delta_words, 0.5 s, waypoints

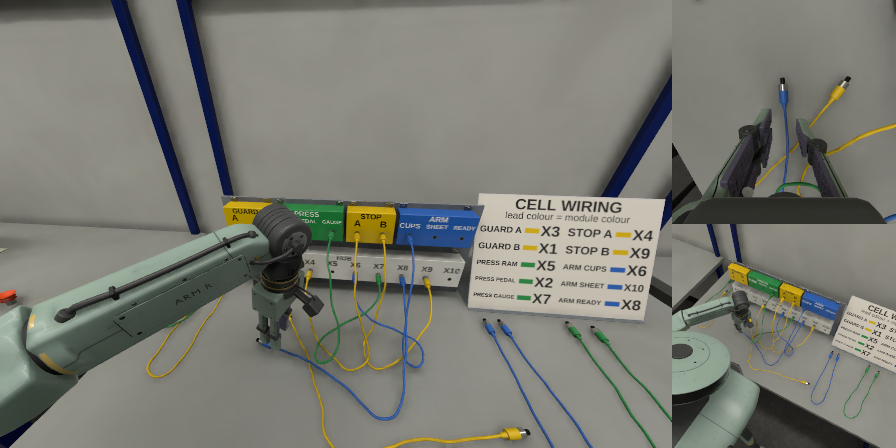R -121 409 309, -16 98 7, 43 1 90, 30. Base. Camera 482, 0 46 89, 100 0 0

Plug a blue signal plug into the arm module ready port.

R left 20 down 20 away 10 tipaway 1 ccw 5
